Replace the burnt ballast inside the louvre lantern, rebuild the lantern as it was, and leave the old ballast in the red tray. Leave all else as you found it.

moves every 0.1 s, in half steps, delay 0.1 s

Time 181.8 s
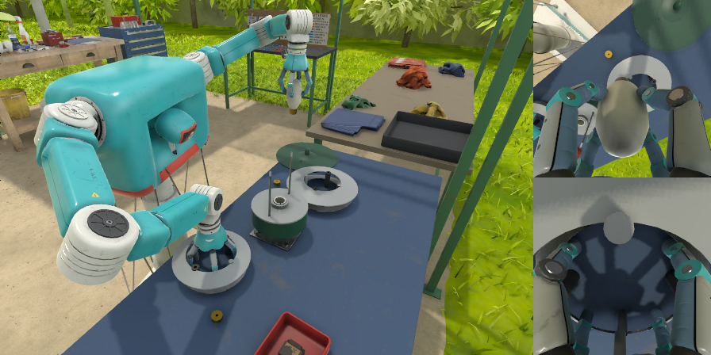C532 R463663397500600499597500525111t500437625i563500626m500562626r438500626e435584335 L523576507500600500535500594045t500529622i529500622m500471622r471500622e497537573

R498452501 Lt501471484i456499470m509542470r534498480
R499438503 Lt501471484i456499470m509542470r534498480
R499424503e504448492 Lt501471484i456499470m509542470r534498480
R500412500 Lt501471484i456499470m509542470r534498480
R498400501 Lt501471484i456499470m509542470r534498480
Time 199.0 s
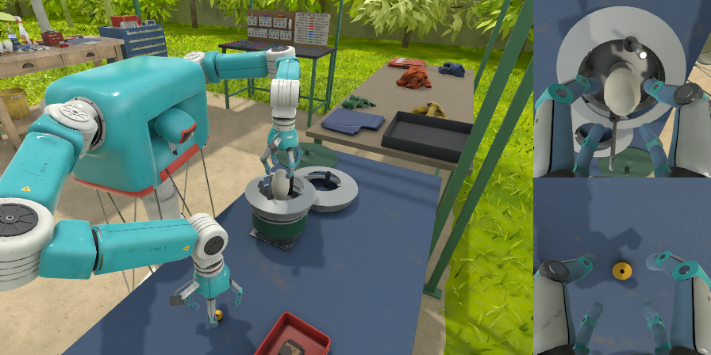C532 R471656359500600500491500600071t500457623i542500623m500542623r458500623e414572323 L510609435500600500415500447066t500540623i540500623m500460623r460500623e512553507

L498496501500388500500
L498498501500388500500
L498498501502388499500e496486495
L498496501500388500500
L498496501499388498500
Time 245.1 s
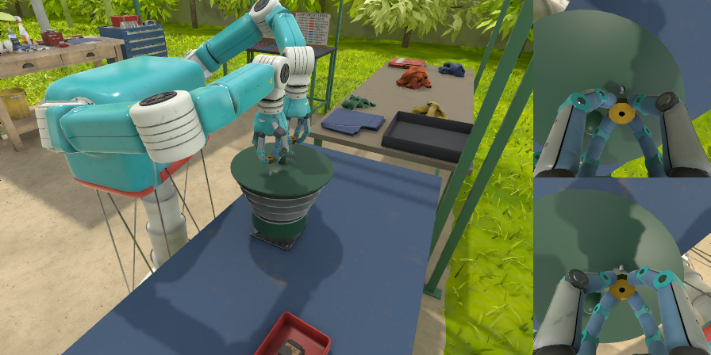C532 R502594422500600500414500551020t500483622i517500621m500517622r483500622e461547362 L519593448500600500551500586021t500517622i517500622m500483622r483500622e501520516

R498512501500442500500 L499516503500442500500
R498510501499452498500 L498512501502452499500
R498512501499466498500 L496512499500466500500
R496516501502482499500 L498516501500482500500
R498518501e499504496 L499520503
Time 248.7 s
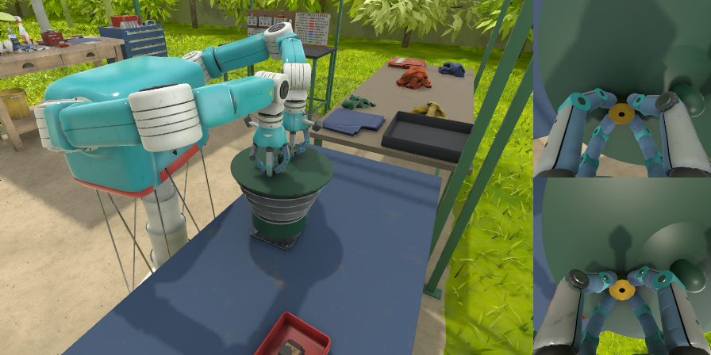C532 R502603422500600499599500483020t500483622i517500622m500517622r483500622e461543363 L518603448500600499484499401021t500517622i517500621m500483622r483500622e511538520

R496500501502584499500i479497488m501478488r523497487 L498500501500584500500
R496500501500540500500i479497488m501478488r522497487 L499500503500542500500
Ri479497488m501478488r522497487
Ri479497488m501478488r522497487
Ri479497488m501478488r522497487 Li479501488r522501487
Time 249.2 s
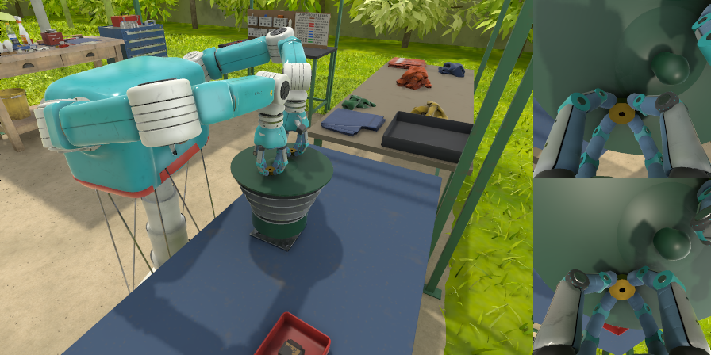C532 R502603422499600500579500439020t500483622i517500622m500517622r483500622e460542363 L518603448500600499439499420021t500517622i517500621m500483622r483500622e512542521

R496500501500498500500t500506497i489499495m500488495r512499494 L498500501500498500500t500493497i488501495m500510496r512501495
R498500501500492500500t500499500i499500500m500499500r501500500 L498500501500494500500t500499500i499500500m500501500r501500500
R498500501500486500500t500498500i501500500m500501500r499500500 L498498501500486500500t500502500i501500500m500499500r499500500
R498502501500478500500t500498500i502500500m500502500r498500500 L498498501500480500500t500503500i502500500m500498500r498500500
R498502501498456501500t500497500i503500500m500503500r497500500 L498498501500458500500t500504500i503500500m500497500r497500500e497488497
R498498501498426501500t500495500i505500500m500505500r495500500 L498496501500426500500i504500500m500496500r496500500
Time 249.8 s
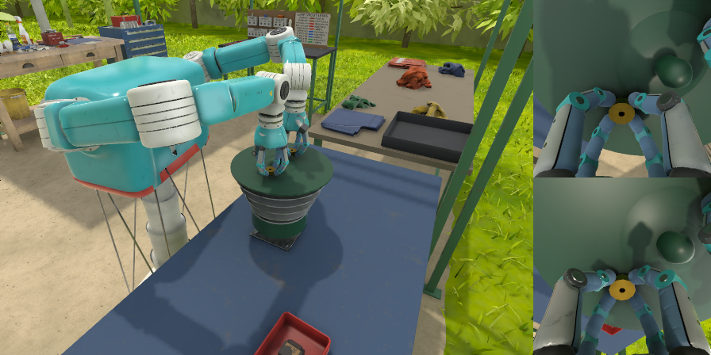C532 R502603422500600500585500447025t500481622i519500622m500519623r481500622e460542363 L518603448500600499447499415025t500519622i519500622m500481622r481500622e512541521

R498496501498406501500t500495500i506500500m500506500r494500500 L498496501500406500500i502500500
R498496501498400501500t500496501r496500501e501510497 L498498501500400500500t500502500i503500500m500497500r496500500
R498496501500398500500i503500501 L501496502502398499500t500503500m500497500
R498498501500398500500 L498496501502398499500t500503501i503500501r497500501
R497498499498398501500 L496496499500398500500m500498501e491478490
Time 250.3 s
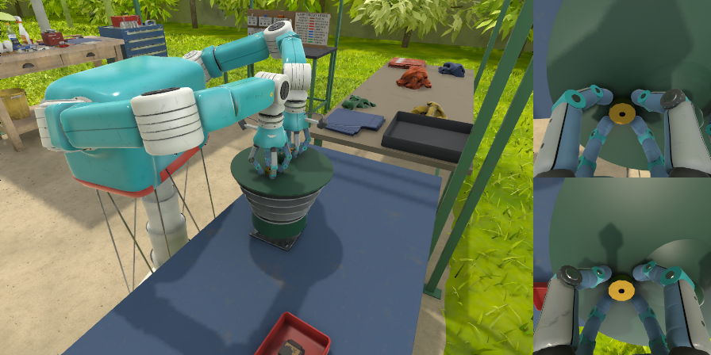C532 R502603422500600499596500528038t500475623i525500622m500526623r475500623e461545362 L519603449500600500528499404034t500523622i523500622m500476622r476500622e510537520

R498498501498398501500e503508501 L498496501499398498500i502500501
R498498501498400501500 L498498501499400498500t500501500r499500500
R498496501497398499500m500500501 L498498501500398500500
R498496501499398498500 L498496501500398500500
R498498501500398500500e502508499 L498496501500398500500
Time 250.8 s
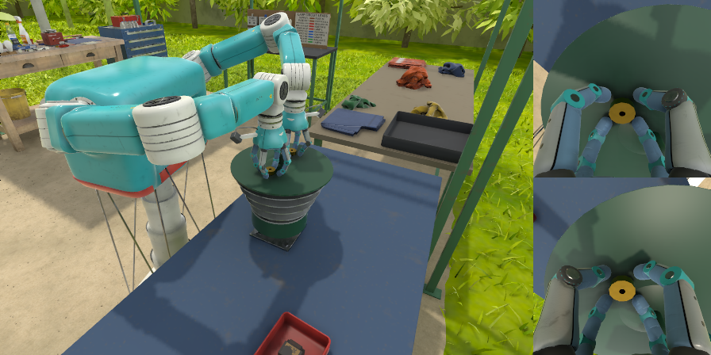C532 R502603422501600499533500595038t500474623i526500623m500526623r474500623e461549362 L518603449501600500595499468038t500526623i526500623m500474623r474500623e508531518

R498498501498400501500 L498498501500400500500
R498498501498400501500 L498498501500400500500
R498498501498398501500 L498496501500398500500
R498496501498398501500 L498496501500398500500e482474485
R498496501498400501500 L498498501500400500500
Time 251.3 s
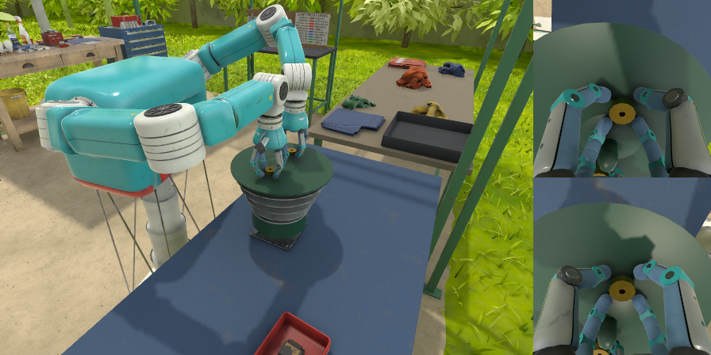C532 R502603422501600500441500581038t500474623i526500623m500526624r474500623e462552361 L518603449501600500581499559039t500526623i526500623m500474623r474500623e505526516

R498498501499398498500e499502498 L498496501502398499500
R498498501500422500500 L498496501500422500500
R498496501500462500500 L498498501500462500500
L498498501
R498498501
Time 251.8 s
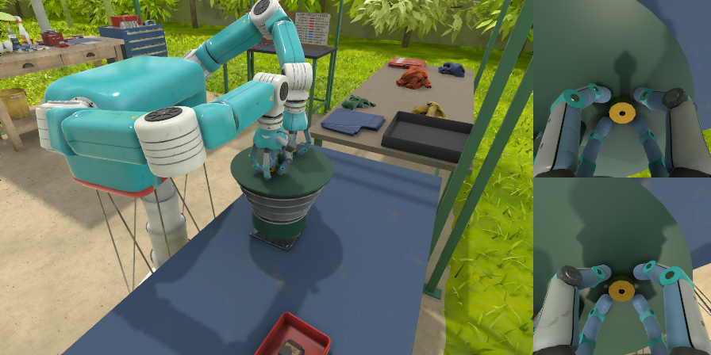C532 R502603422501600501402500521038t500474623i526500623m500526624r474500623e462553361 L518603449500600501520499598039t500526623i526500623m500474623r474500623e501521513

hold
hold
R498496501500502500500t500504500i496500500m500495500r504500500 L498498501500504500500t500496500i496500500m500505500r504500500
R498496501500506500500t500505500i495500500m500494500r505500500 L498498501500508500500t500495500i495500500r505500500
R498496501500510500500t500505500i495500500m500494500r505500500 L498498501500510500500t500495500i495500500m500506500r505500500
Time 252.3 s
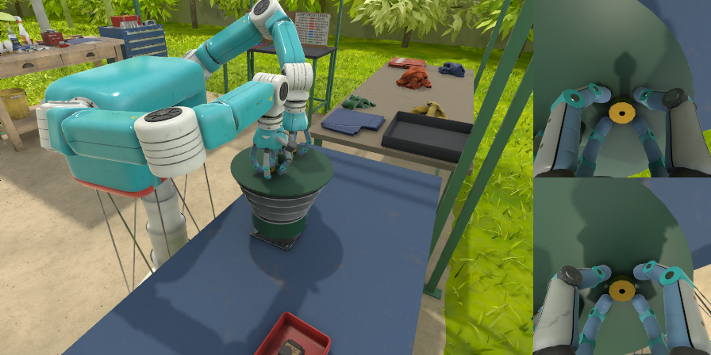C532 R502603422501600501402501521037t500475623i525500623m500525624r475500623e462553360 L518603449500600501521499598037t500525623i525500623m500475623r475500623e501521513

R496498501500512500500t500505500i495500500m500495500r505500500 L496496501500510500500t500495500i495500500m500505500r505500500
R496498501500514500500t500503499i496500498m500495498r504500498 L496496501500512500500t500497499i496500498m500505498r504500498
R498498501500522500500t500508497i488500495m500488495r512500495 L498496501500522500500t500492497i488500495m500512495r512500495
R498498501500552500500t500513494i482500491m500481490r518500491 L498498501500554500500t500487493i481500490m500519489r519500490
R498496501500584500500t500514493i481500490m500479489r520500490 L498496501499584498500t500486493i481500490m500520489r520500490
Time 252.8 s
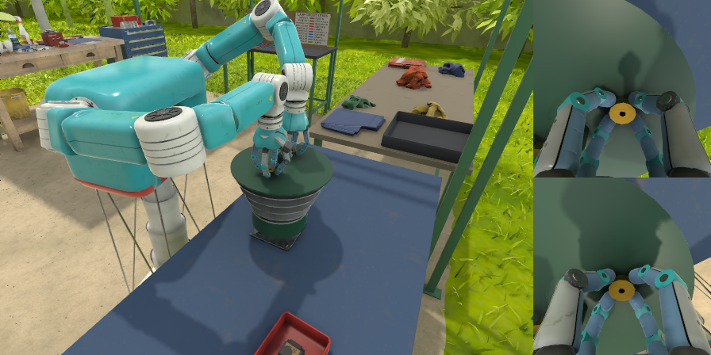C532 R502603422501600501406500534024t500481623i519500622m500518623r481500622e462553360 L518603449500600501534499594023t500519623i518500622m500482623r481500622e502522513

R498496501500598500500m500480489 L498496501498598501500m500519490r518500491
R498496501501602497500t500511495i485500493m500484492r515500493e499484503 L498496501500602500500
R498496501501602497500t500510495i486500493m500485492 L498496501500602500500
R498496501502602499500 L498496501500600500500t500490495i486500493m500515493r514500493
R498496501503602501500 L498496501498602501500
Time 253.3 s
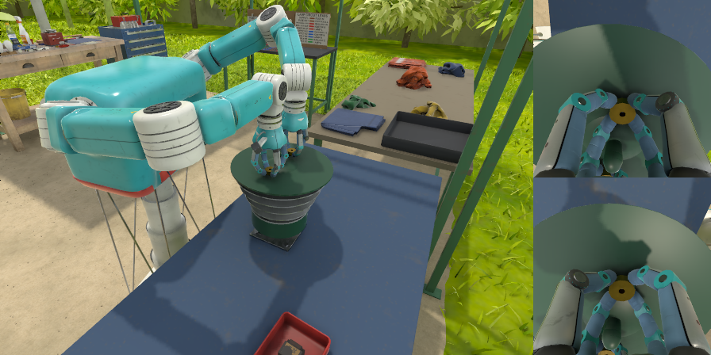C532 R502604422502600500466501594022t500482623i518500622m500517623r482500622e461550361 L518603449501600501594499534021t500517622i517500622m500483622r483500622e506528516

R498496501502602499500 L498496501498602501500
R498496501500602500500e500484506 L498496501500602500500
R498496501500602500500 L498496501500602500500
R498496501502602499500 L498496501500602500500
R498496501502602499500 L498496501500602500500e506514504
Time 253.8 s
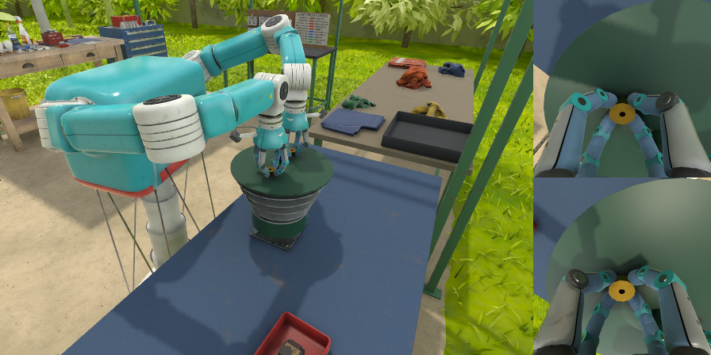C532 R502604422501600499558501582022t500482622i518500622m500517623r482500622e461547362 L518603449500600500582500442021t500517622i517500622m500483622r483500622e509534519

R498496501502602499500e496484501 L498496501498602501500
R496496501502600499500 L498496501498600501500
R496496501502602499500 L498496501500602500500
R496496501502602499500 L496496501500602500500
R496496501502602499500t500512494i484500492m500482491r517500491e497482503 L496496501498602501500
